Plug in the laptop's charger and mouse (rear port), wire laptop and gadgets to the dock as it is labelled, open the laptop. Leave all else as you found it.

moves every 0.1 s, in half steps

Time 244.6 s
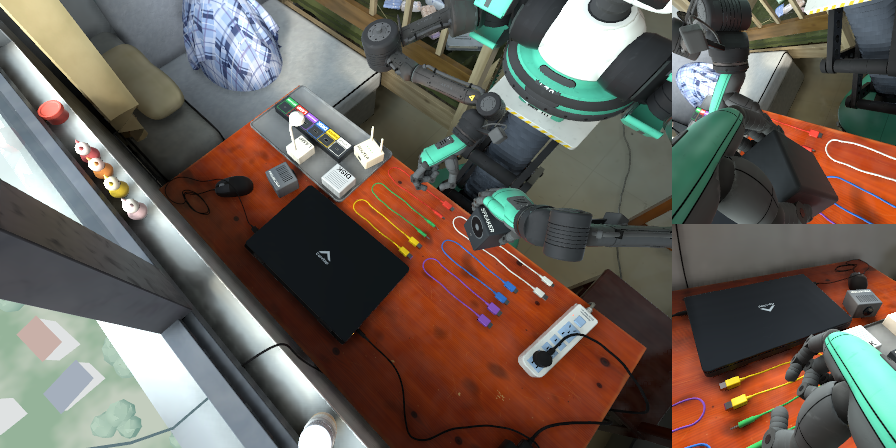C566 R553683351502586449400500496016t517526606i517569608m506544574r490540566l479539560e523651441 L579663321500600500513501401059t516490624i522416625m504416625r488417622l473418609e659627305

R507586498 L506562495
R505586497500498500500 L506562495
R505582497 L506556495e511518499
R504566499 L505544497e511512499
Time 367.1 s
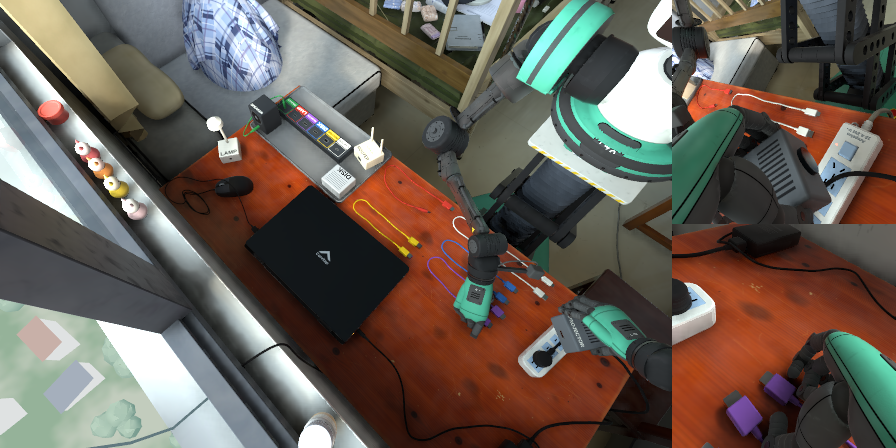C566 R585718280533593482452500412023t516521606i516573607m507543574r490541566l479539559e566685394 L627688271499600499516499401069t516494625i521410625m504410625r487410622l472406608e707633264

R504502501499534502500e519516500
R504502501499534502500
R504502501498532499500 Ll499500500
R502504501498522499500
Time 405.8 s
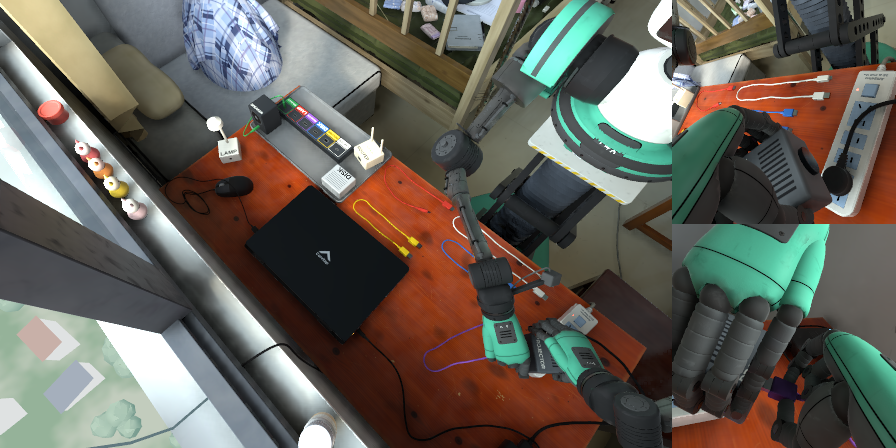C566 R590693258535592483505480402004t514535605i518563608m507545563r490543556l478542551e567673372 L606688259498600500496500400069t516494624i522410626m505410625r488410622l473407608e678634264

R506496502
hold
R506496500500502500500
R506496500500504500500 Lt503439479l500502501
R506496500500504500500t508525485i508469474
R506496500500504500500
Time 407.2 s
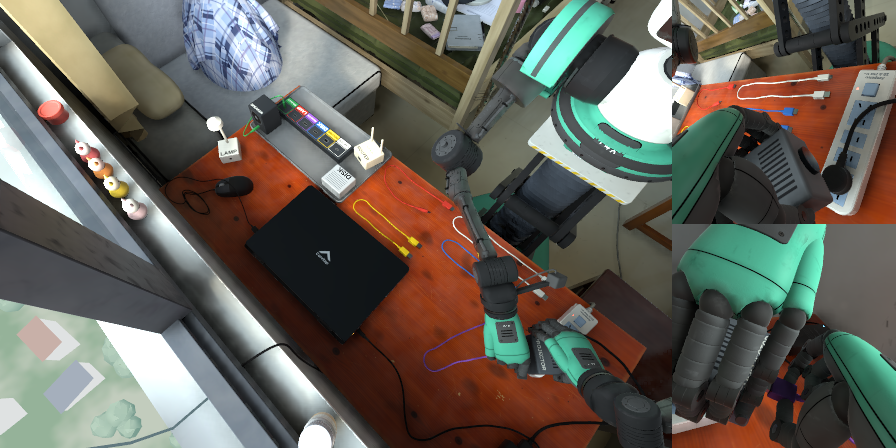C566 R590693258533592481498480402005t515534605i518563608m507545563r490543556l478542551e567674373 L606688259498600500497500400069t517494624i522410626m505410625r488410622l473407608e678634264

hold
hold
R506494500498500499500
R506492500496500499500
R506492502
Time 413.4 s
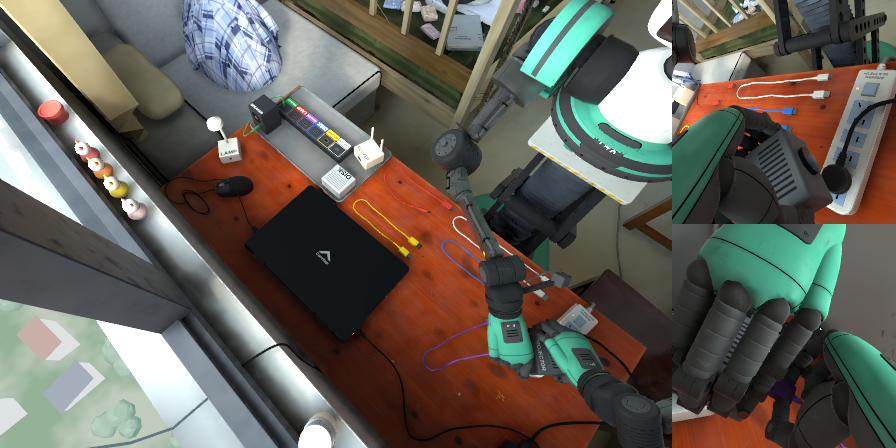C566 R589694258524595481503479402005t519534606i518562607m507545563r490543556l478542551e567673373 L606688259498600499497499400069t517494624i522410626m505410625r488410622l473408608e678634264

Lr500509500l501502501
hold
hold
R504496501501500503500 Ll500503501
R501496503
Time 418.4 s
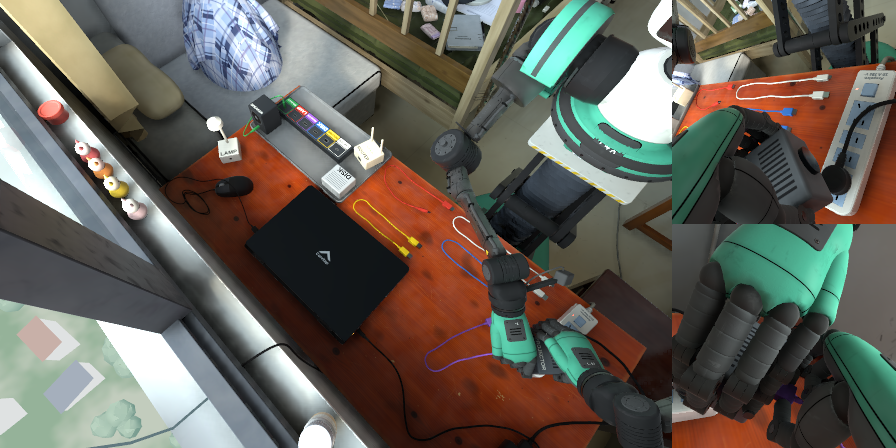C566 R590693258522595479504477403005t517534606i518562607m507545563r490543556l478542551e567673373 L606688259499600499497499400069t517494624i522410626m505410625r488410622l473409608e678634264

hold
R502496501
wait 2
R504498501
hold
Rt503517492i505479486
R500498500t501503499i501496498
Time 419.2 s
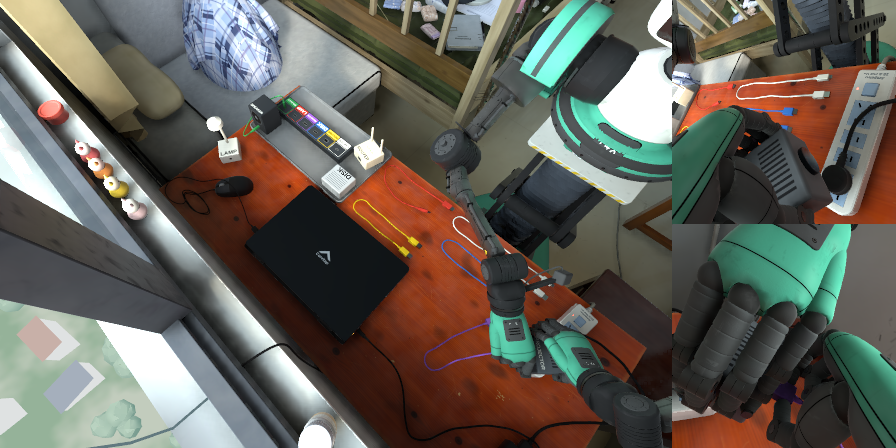C566 R589693258522595479504477403006t517533606i518562607m507545563r490543556l478542551e567673373 L606688259498600499497499400069t516494624i522410626m505410625r488410622l473408608e678634264

Rt500499500i500501500
R500498500t500499500i500502500
Rt500498501i500502500
R499498502t500497501i500502499
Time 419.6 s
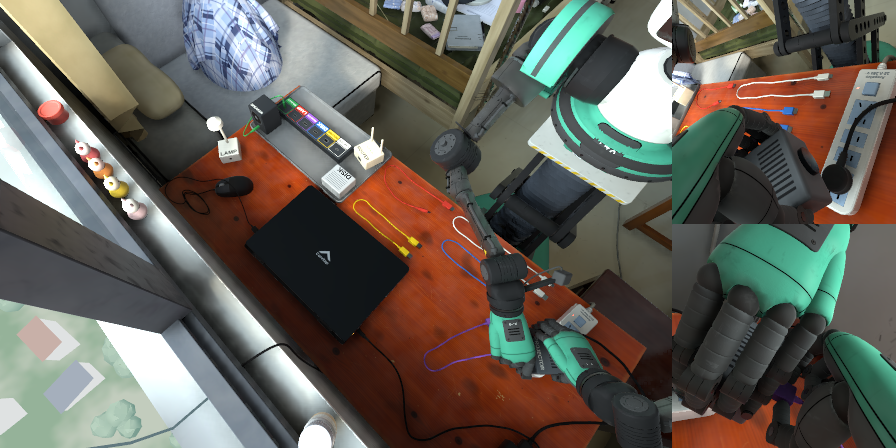C566 R589693258522595479505477403009t517531607i518565608m507545563r490543556l478542551e567673373 L606688259498600499497499400069t516494624i522410626m505410625r488410622l473408608e678634264

Rt500496500i500503499
hold
Rt500498499m500499505r500499502l500499501
Ri500500501m500498507r500498506l501498505
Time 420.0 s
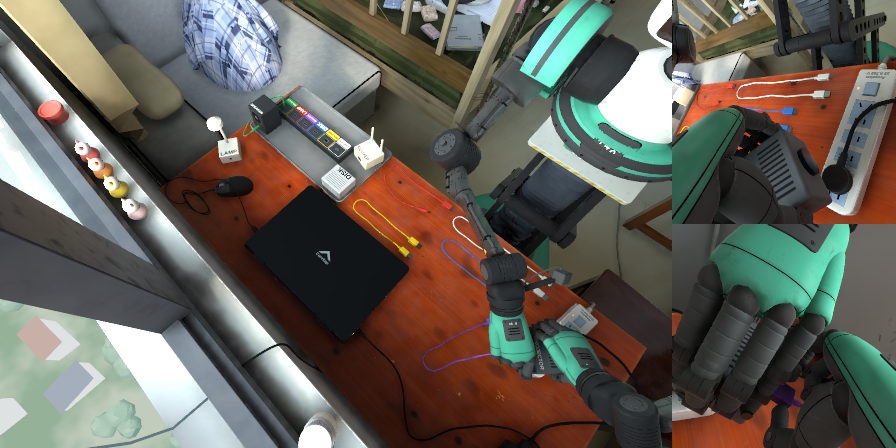C566 R589693258522595479505477403014t517527606i518568607m507544566r490543557l478542551e567673373 L606688259498600500497500400069t515494624i522410626m504410625r488410622l473408608e678634264

R498500499503500499500t500499500m500498508r500498504l500498504
R496498501506500495500m499500506r500498506l501498506e494488494
R492498500509500492500r500499505
R489498501511500491500m500501502r500499505l501499504
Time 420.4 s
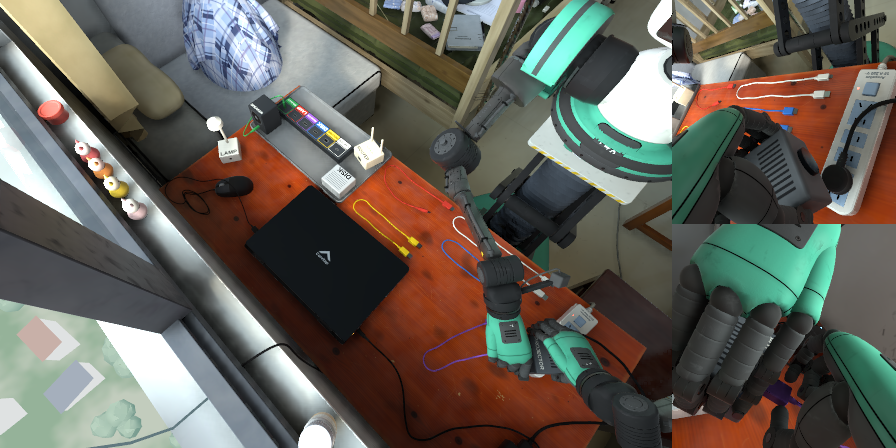C566 R588693258525595484504482402014t517527607i518568608m506543573r490540564l479539558e566671372 L606688259498600500497500400069t515494624i522410626m504410625r488410622l473408608e678634264

R487500500514498488500r500500502
R483504501517498484500m500500501r500500501
R483504501514500488500
R491500501508500494500
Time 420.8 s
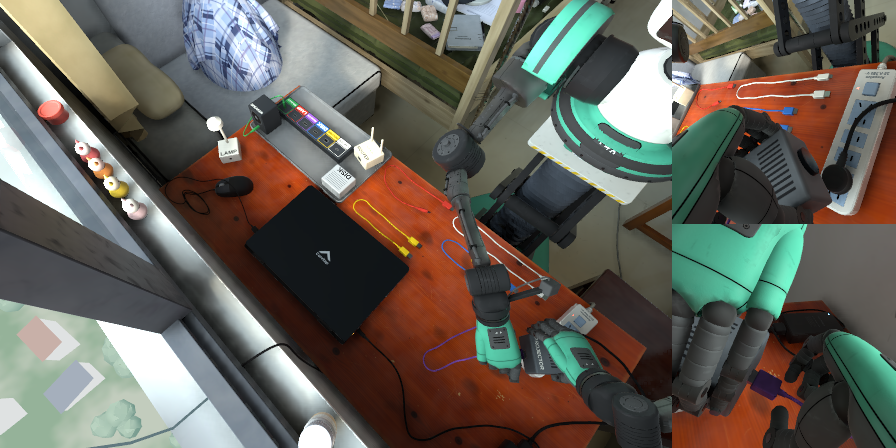C566 R585694258534594494503492400014t517526607i518568608m506544574r490540566l479539559e566668368 L606688259498600500497500400069t515494624i522410626m504410625r488410622l473408608e678634264

hold
hold
Rt500504500i500497500
Rt500505500i500495500 Lt503439479r500509500l501502501
Ri500495500
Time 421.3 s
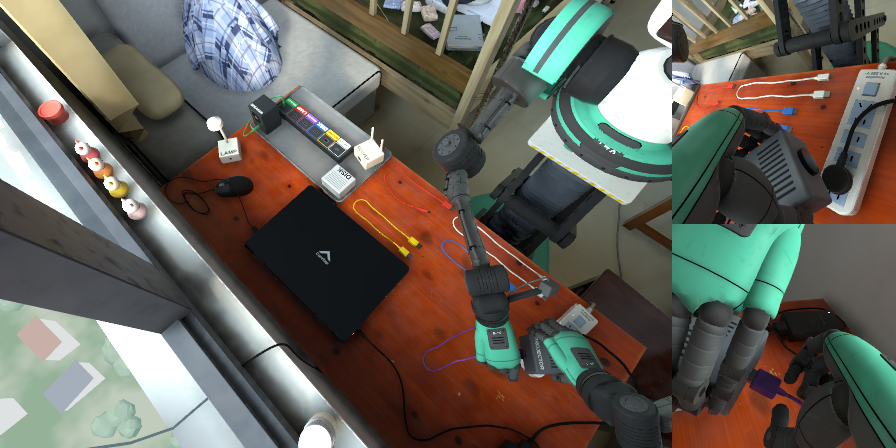C566 R585694259534594494504493400010t517529607i518565608m506544574r490540566l479539559e566667368 L606688259498600500497500400069t515494624i522410626m505410625r488410622l473408608e678634264

Ri500495500
Rt500501500i500495500 Ll500501500
Rt501502500i501495500
Rt501503500i501495500
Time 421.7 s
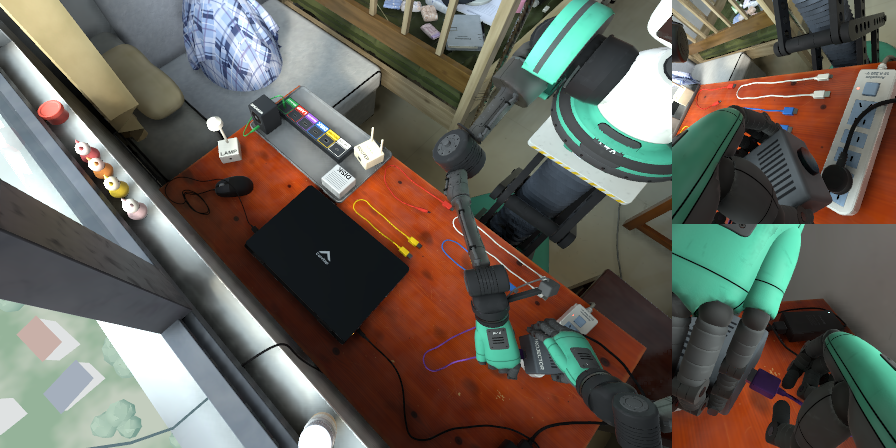C566 R585694259534594494504493400005t517532607i518559608m506543574r490540566l479539559e566667368 L606688259498600500497500400069t516494624i522410626m505410625r488410622l473408608e678634264

Rt500503500i501495500
Rt500503500i501495500
Rt500503499i501494499
Rt500503499i500496499
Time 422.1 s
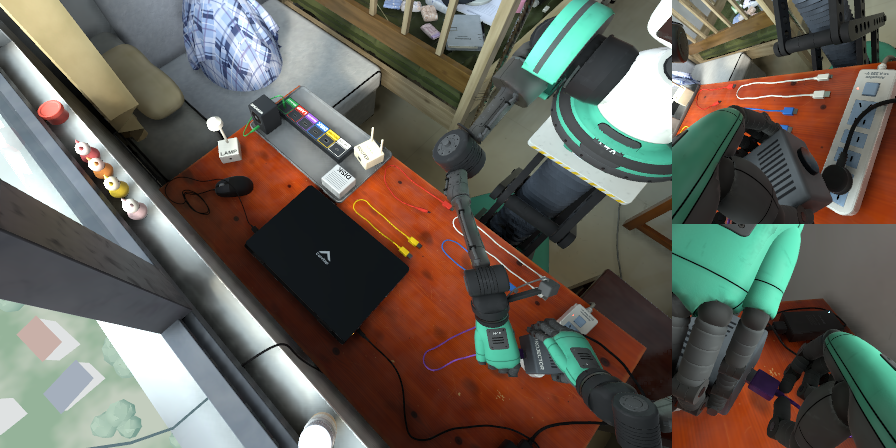C566 R585694259534594494504493400000t518536607i519554608m506544574r490540566l479539559e566667368 L606688259499600500497500400069t516494624i522410626m505410625r488410622l473408608e678634264

Rt500503500
Rt500501499i500497498
Rt500504497i501494496m500500498r500500498l500501498
Rt500505497i501493496m500500497r500500497l501500497
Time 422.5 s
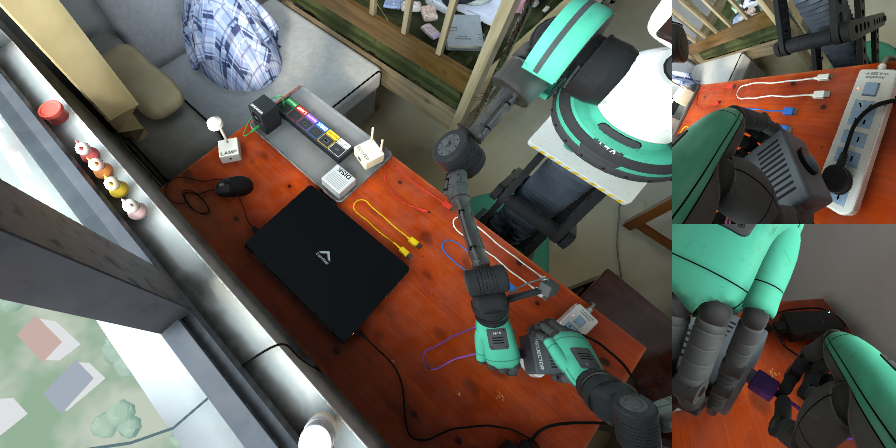C566 R585694259534594494504493400000t518537606i519552608m506544573r490540565l479539558e566667368 L606688259498600500497500400069t516494624i522410626m505410625r488410622l473408608e678634264

Rt500503499i501495498m500500497l501500497
Rm500500497r500500497l501501497
Rm500500497r500500497l500500498
Ri501495497m500500497l500501498
R502498501m500500497r500501498l500501498
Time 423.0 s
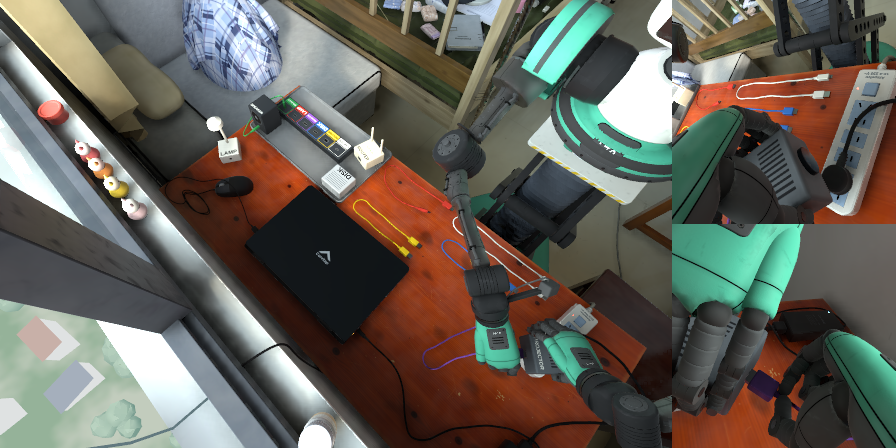C566 R585694259534594494504493400000t517536606i519552609m506544568r490540561l479539555e566667368 L606688259499600500497500400069t516494624i522410626m505410625r488410622l473408608e678634264

R504498499
R508500500t500504498m500501498r500501498l500501499
R510500501r500501498
R510498503t501505497i501494496m500501498l500501499
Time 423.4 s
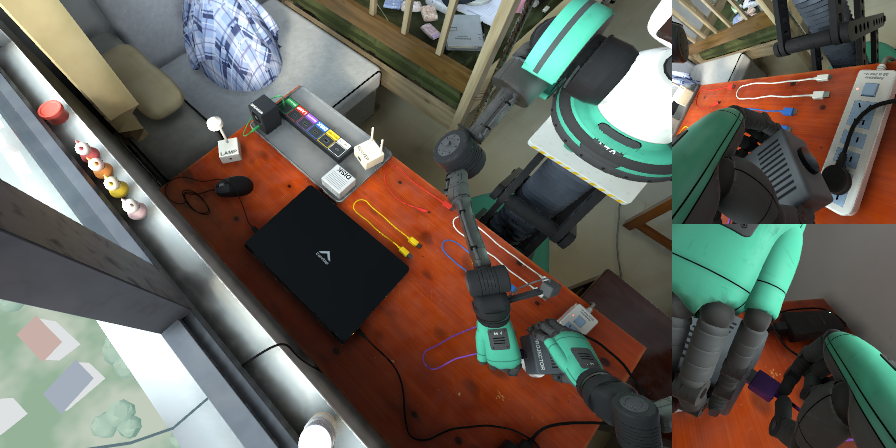C566 R585694259534594494503493400000t517536606i519552609m506545566r490541558l478541553e567668368 L606688259499600500497500400069t517494624i522410626m505410625r488410622l473408608e678634264

R512498502t501506498i501493496m500500498r500501498
R514498502t501507497m500500498l500501499
R516498503i502492495r500501498l500500499
R516500503t502508496i502491494m500500499
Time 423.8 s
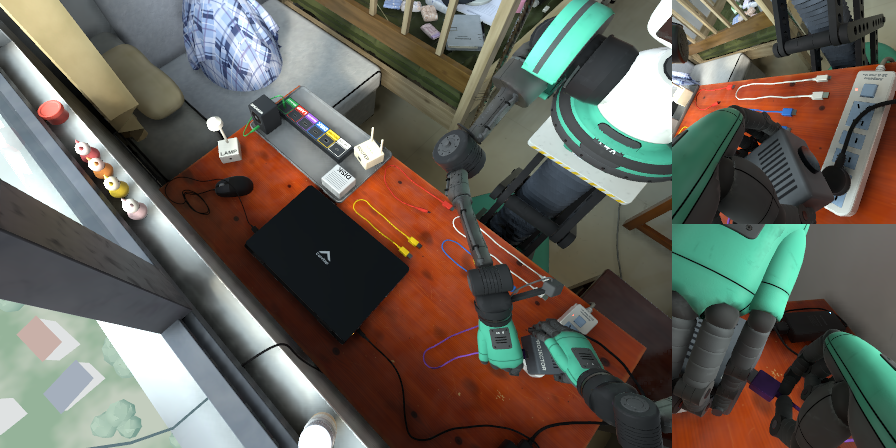C566 R586694259533594494503493400000t517537606i519552609m506545564r490542557l478542552e567668368 L606688259499600500497500400069t518494625i522410626m505410625r488410622l473408608e678634264

R516500503
R518498502i501490493
hold
Lt498439479l500501500
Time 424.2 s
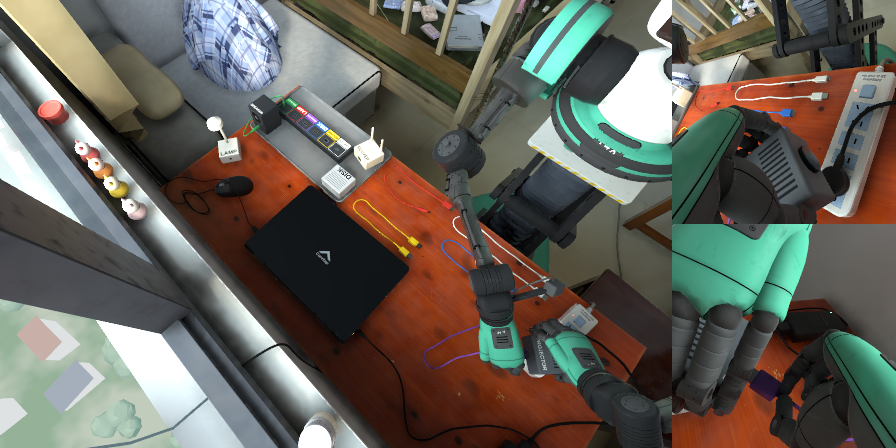C566 R587694259534594494503493400000t517537606i519553609m506545563r490543556l478542551e567668368 L607688259499600500497500400069t519494625i522410626m505410625r488411622l474409608e678634263

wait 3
R515498500
hold
R517500499
R519500500
R521498500
R521496500
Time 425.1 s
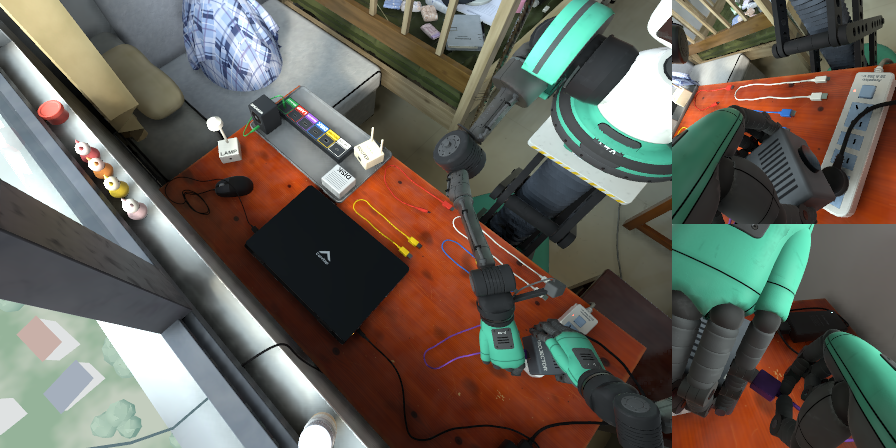C566 R587694259533594494503493400000t517537606i519553609m506545563r490543556l478542551e567668368 L607688259500600500497500400069t519494625i523410626m505410625r488411622l474409608e678634263

R523498501 Lt496439479r500509500l501500500
R525498501
R525498501 Lt502440479r500508500l499504501
R525496499
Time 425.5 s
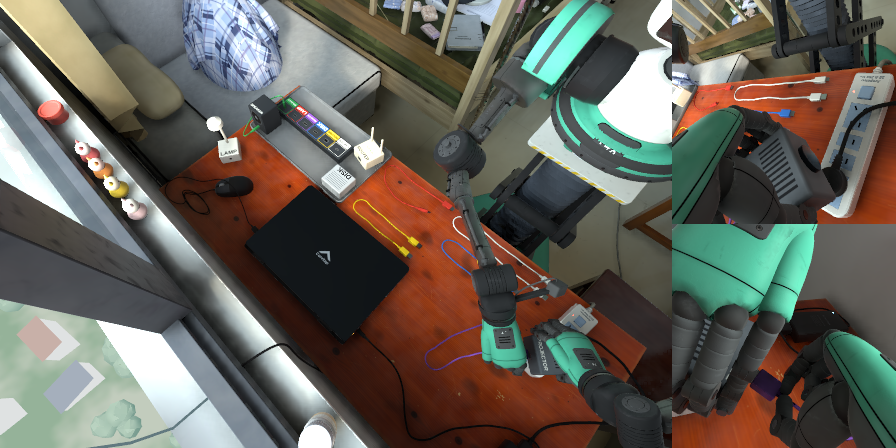C566 R588694259533594494502493400000t517537606i519553609m506545563r490543556l478542551e567669368 L607688259500600500497500400069t519494625i523410626m506410625r488410622l474408608e679634263

R527496500
Ll499504501
R525498501
R527498502
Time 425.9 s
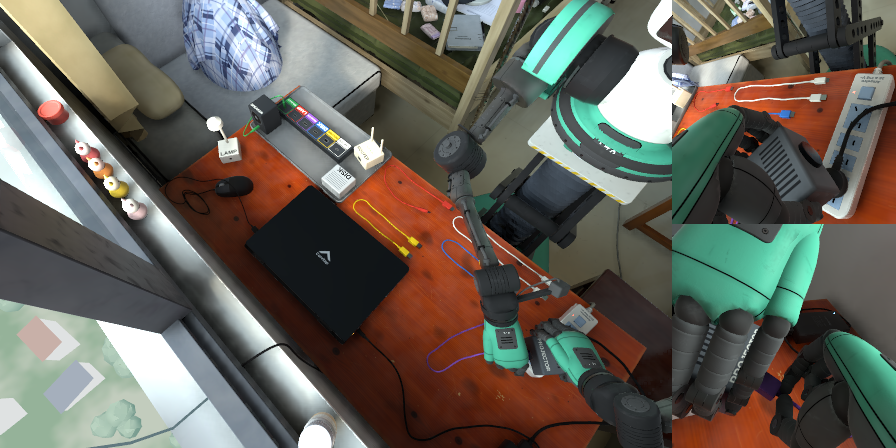C566 R589694259533594494502493400000t517538606i519553609m506545563r490543556l478542551e567669368 L607688259500600500496500400068t526493624i523409625m506410625r489412622l473413609e679634263

hold
hold
hold
R521496498
R522496496
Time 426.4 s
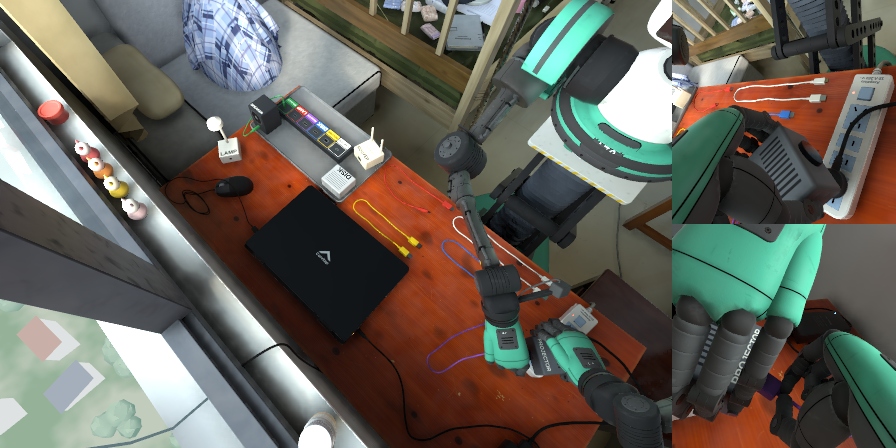C566 R589695259533594494502493400000t517538606i519553609m506545563r490543556l478542551e568669368 L607688259500600500496500400068t527492624i523408625m506410625r488412622l473413610e679634263

R523496494
R523496494
R523496494 Lt495442480l500502500
hold
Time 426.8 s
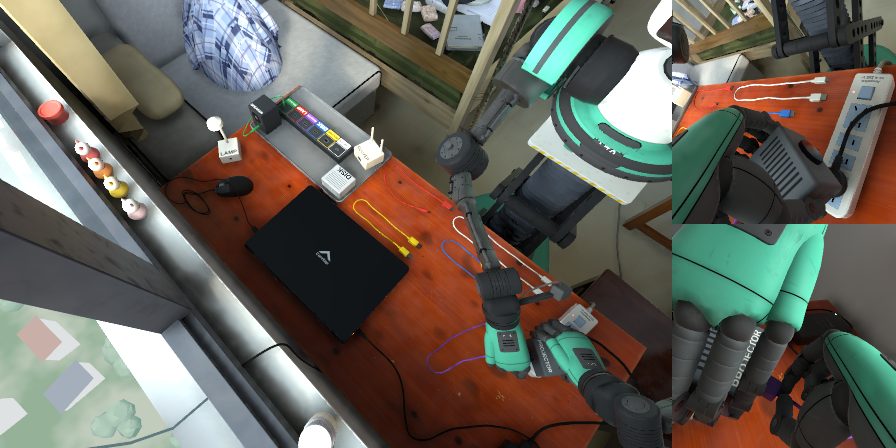C566 R590695258533594494502493400000t517538606i519553609m506545563r490543556l478542551e568668367 L607688259500600500497500400068t530492624i523408625m506410625r488413622l473415610e679634263

R522496496 Li498537495r500507499
R522496496
R522496496 Lr500507499l500502500
hold
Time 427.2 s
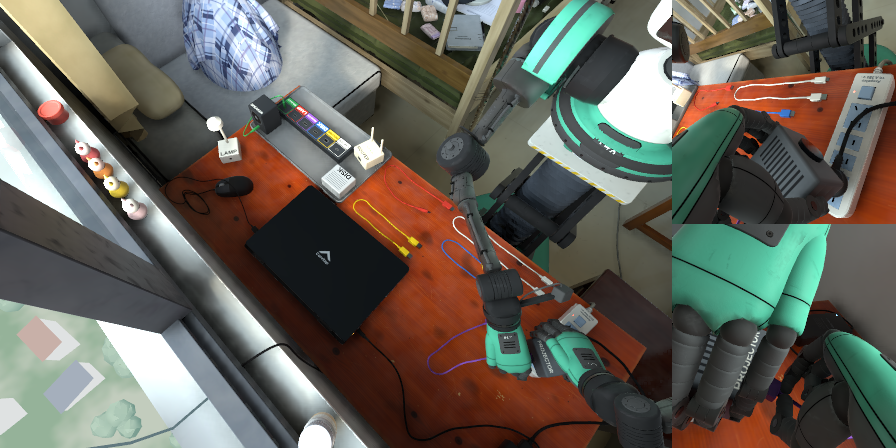C566 R590695257533594494502493400000t517538606i519553609m506545563r490543556l478542551e569668366 L607688259500600500497500400067t533491624i522408625m505411626r488414622l473416610e679634263

R521496498 Lm499518497r500508499
hold
Lr500508499l500499500
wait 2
R516494501
R512494502 Lr500508499l500501500
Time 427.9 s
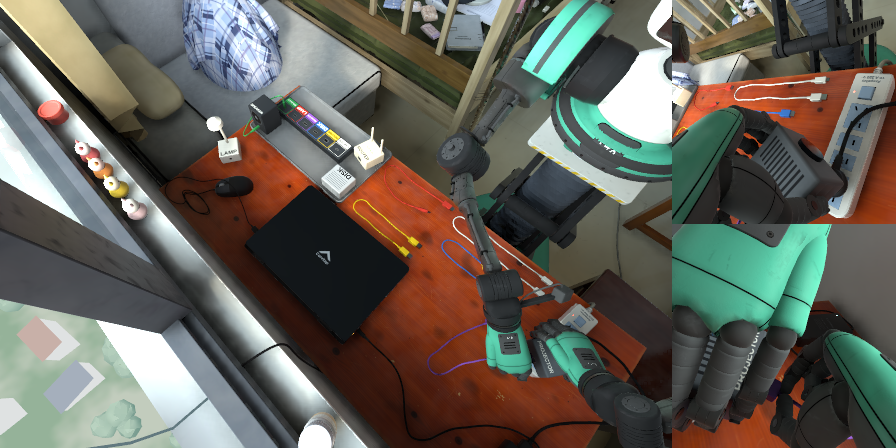C566 R590695257533594494503493400000t517538606i519553609m506545563r490543556l478542551e569668366 L607688259500600500497500400067t533491624i522408625m505411626r488414622l473416610e679634263

R508494502
R504496501
R501496503
R501496503
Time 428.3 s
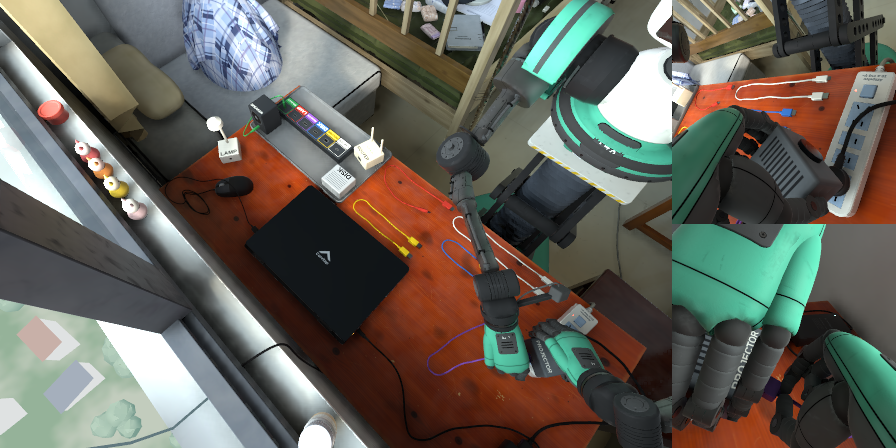C566 R589694257534594494503493400000t517538606i519553609m506545563r490543556l478542551e568668366 L606688259499600500497500400067t532491624i521408625m504411626r487414622l473416610e678634264

hold
R506498502
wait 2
R507498498
R506498495
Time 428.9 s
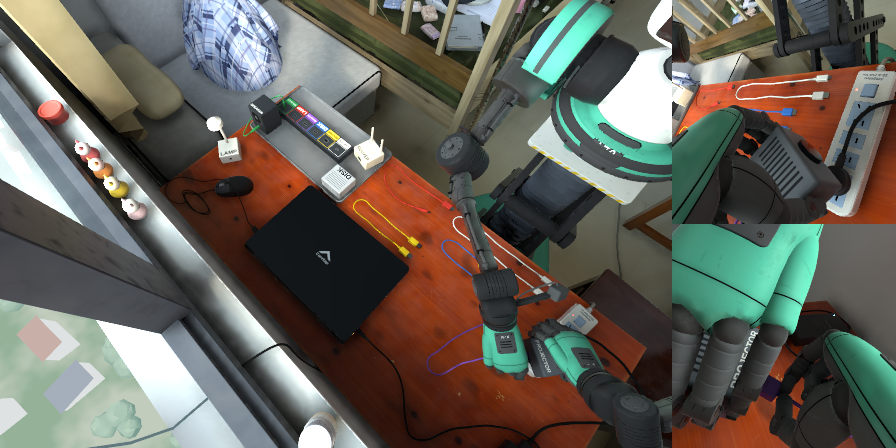C566 R588694257534594494503493400000t517538606i519553609m506545563r490543556l478542551e568668366 L606688259499600500497500400067t531492624i521408625m504411626r487414622l473416609e678634264

R506498494 Lt493443480l499500500
R507498492
R507498492
R508496494
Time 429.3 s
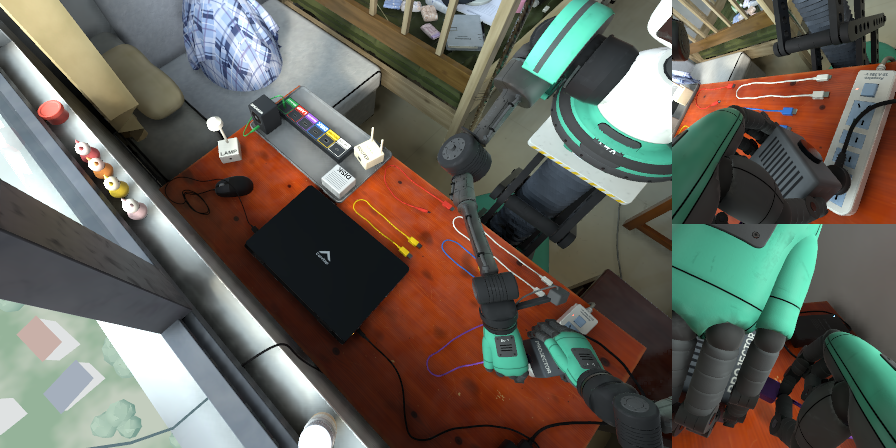C566 R588695255534594495503493400000t517537606i519552609m506545563r490543556l478542551e569667365 L606688259499600499497499400067t531492624i521408625m504411626r487414622l472416609e678634264

R509496497 Lt494443480l501499500
hold
hold
Ll500502500
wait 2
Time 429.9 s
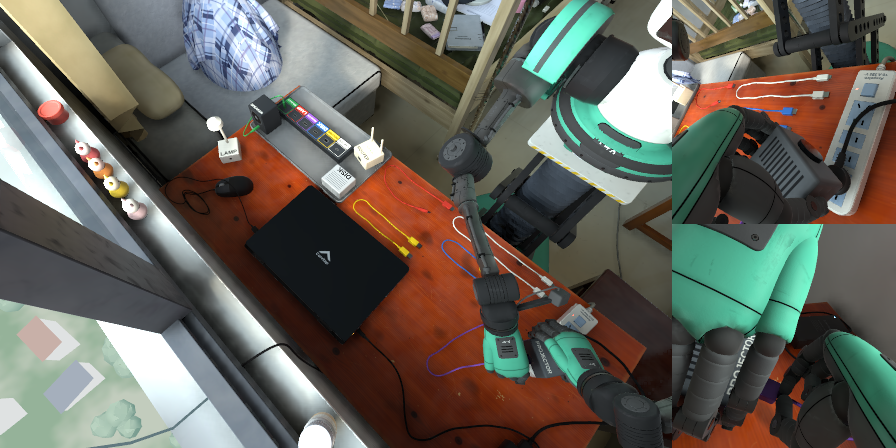C566 R589694255534594495503493400000t517537606i519552609m506545563r490543556l478542551e569667364 L606688259499600499497499400067t532491624i521408625m504411626r487415621l472417609e678634263

R505498497498494499500 Ll500498500
R501498496498490499500
R501498496498486499500
R501498496498482499500 Ll500502500
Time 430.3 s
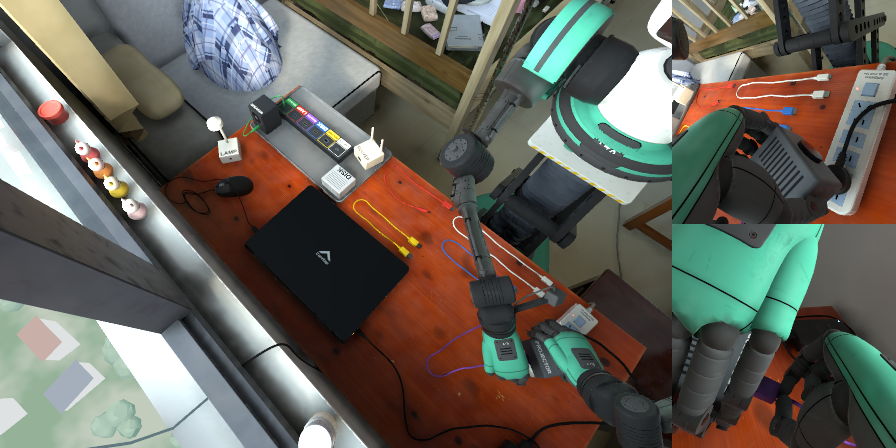C566 R588694254534594496510492401000t517537606i519552609m506545563r490543556l478542551e570665363 L606688259499600499497499400067t532492624i520408625m504411626r487415621l472415609e678634264

R501498496498480499500
R503496497498480499500
R505496497498484499500t501507497i502492495 Ll500498500
R505498497498488499500t501506497e499484491
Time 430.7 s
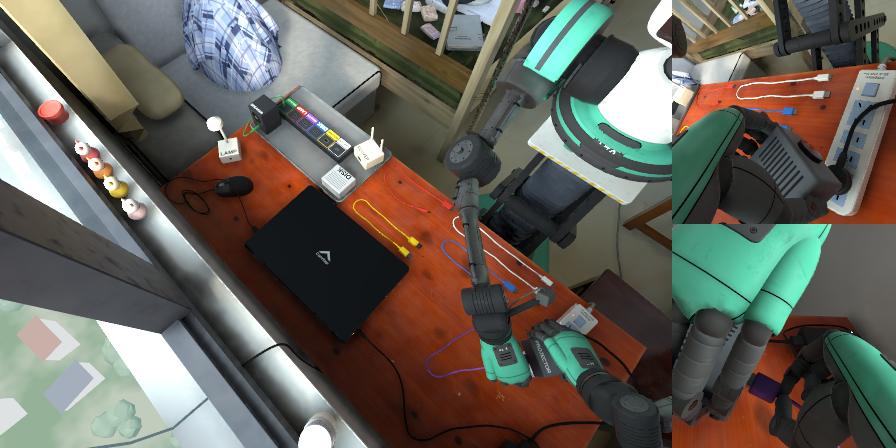C566 R588694254535594499522491403000t517537606i519552609m506545563r490543556l478542551e572662360 L606688259499600500497500400067t532491624i520408625m504411626r487415621l472417609e678634264

Rt501507497
R506498502500496500500t501508496i500491493 Ll500502500
Ri499490493e495494503
hold
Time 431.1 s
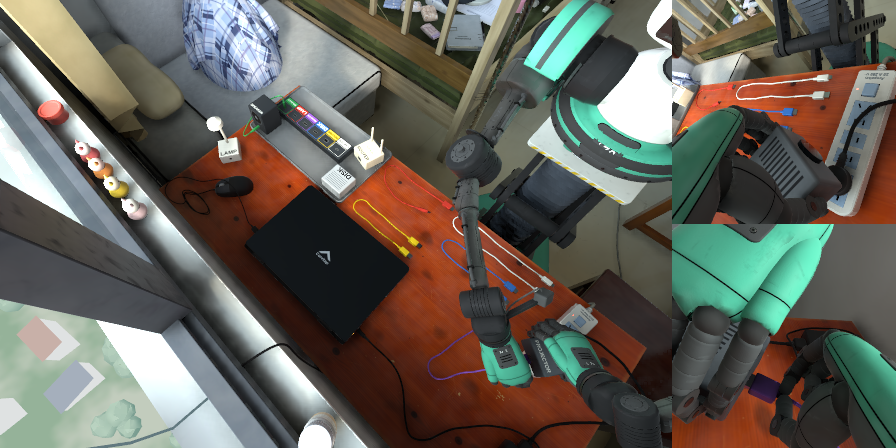C566 R588694253535594500526491404000t517537606i519552608m506545563r490543556l478542551e571660359 L606688259499600500497500400067t532491624i521408625m504411626r487414621l472417609e678634263

Ll500499500
hold
hold
R507498504
R509498505
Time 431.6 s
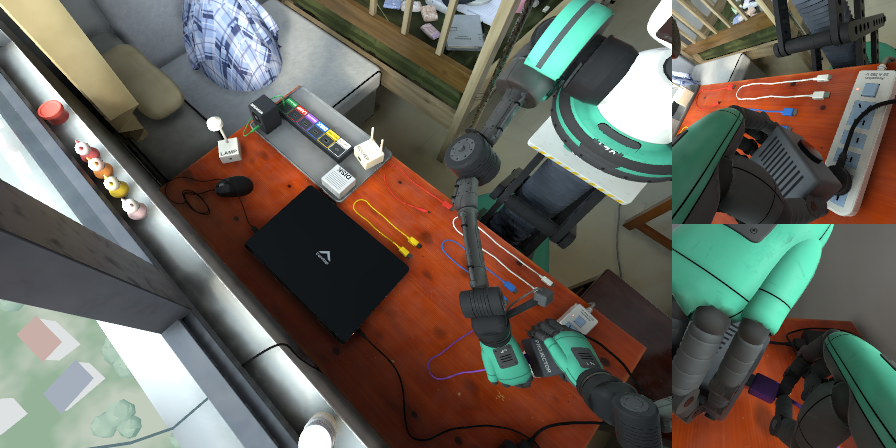C566 R588694253535594500526491404000t517537606i519552609m506545563r490543556l478542551e570660359 L606688259499600500497500400067t532491624i521408625m504411626r487414621l472416609e678634264

R511500505
R513500506
R515498507
R515498505
